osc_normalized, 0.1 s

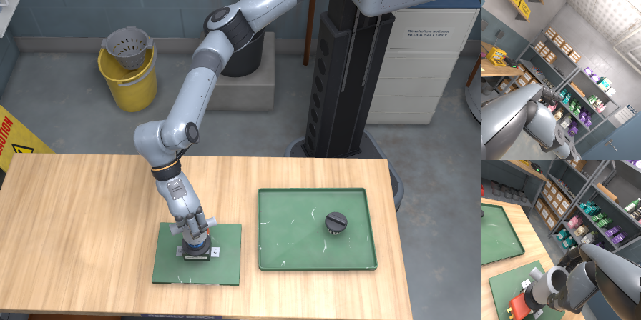R 421 -713 186, 1 -1 -100, 99 13 1, 51, tips 18 13 124, 27 80 125, 6 79 124, -14 43 56. L 563 22 496, 25 -96 -12, -97 -25 -2, 96, tips 17 13 122, 29 -106 123, 6 -107 125, -18 -107 121. Base. Camera 1009 -779 1222, -55 18 -81, 34 94 -2

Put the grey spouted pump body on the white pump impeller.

[0.005, -0.011, -0.006, 0.000, 0.000, 0.000, 0.26, 0.000, 0.000, 0.000, 0.000, 0.000, 0.000, 0.000, 0.000, 0.000, 0.000, 0.000, 0.000, 0.000, 0.000, 0.000, 0.000, 0.000, 0.000, -1.00, 0.000, 0.000, 0.000, 0.000, 0.000, 0.000, 0.000, 0.000, 0.000, 0.000, 0.000, 0.000, 0.000, 0.000, 0.000]
